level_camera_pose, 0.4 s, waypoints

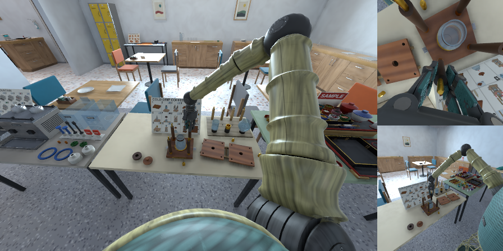R 10 604 680, 0 100 -1, -70 0 71, 22. Base. Head -27 41. Camera 771, 0 66 76, 100 0 0
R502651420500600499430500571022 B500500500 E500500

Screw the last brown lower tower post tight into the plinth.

R503653420500600499430500571000
